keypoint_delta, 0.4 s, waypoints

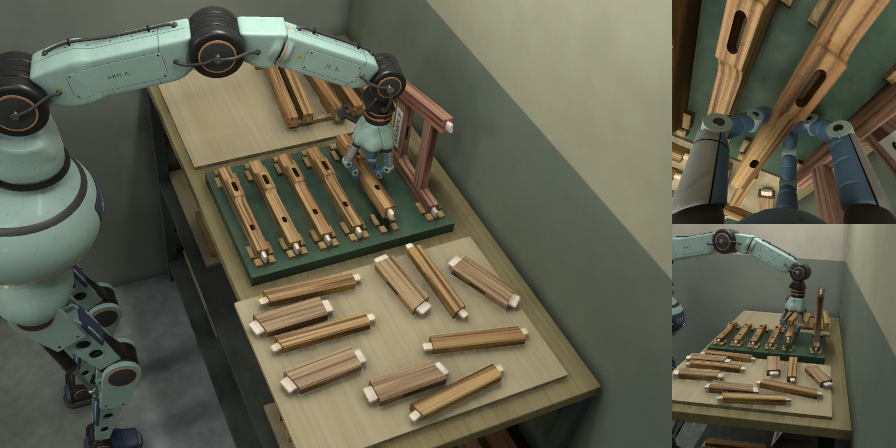R 154 1239 1351, -5 100 -5, 92 6 38, 17, tips 0 -24 146, 6 12 140, -5 12 140. Base. Camera 1315, 5 72 69, 100 -7 0

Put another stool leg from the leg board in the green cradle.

R496513499519502509492499497t500531483i482481483m518481483 B500500500
